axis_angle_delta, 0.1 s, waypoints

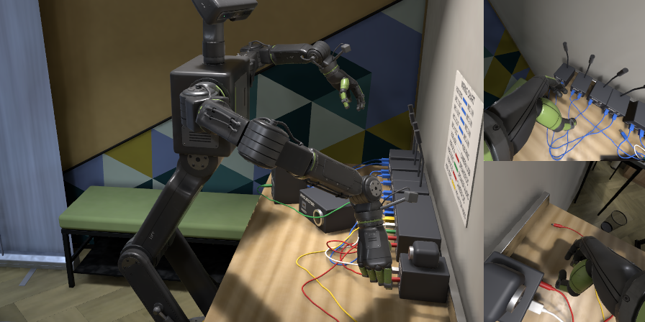R 542 -368 70, 28 27 -92, 4 -96 -27, 13, tips 17 28 106, 17 67 108, 6 44 74, -10 40 66, -21 39 59. L 418 390 292, 29 -47 -83, -60 -77 23, 58, tips 15 -11 125, 23 -83 125, 6 -85 125, -10 -40 66, -21 -39 60. Base. Camera 454 -1557 794, -21 91 -35, 98 22 0

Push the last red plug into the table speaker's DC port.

right position: 3.2 -9.5 0.0; rotation: -0.70 -0.11 0.70 15.7; gripper: 1.2; thumb: 0.0 0.0 0.0; index: -0.1 0.0 0.0; middle: 0.0 0.0 0.0; ring: 0.0 0.0 0.0; little: 0.0 0.0 -0.1
left position: 0.1 0.0 -0.1; rotation: 0.33 0.06 -0.94 0.6; gripper: 2.6; thumb: 0.0 -1.6 0.0; index: 0.0 1.6 0.0; middle: 0.0 1.9 0.0; little: 0.0 0.0 0.0
base: 0.0 0.0 0.0
